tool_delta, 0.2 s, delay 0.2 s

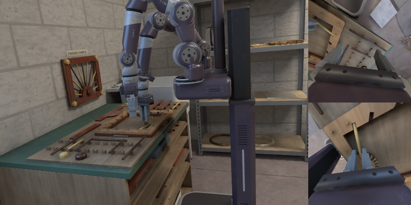R -81 360 1221, -1 100 0, -83 0 56, 17. L -113 265 1027, 0 100 1, 0 1 -100, 94. Base. Camera 435, -2 22 97, 99 10 0

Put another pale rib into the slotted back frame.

R396516480501499493504 L483559509498500500500 B500500500
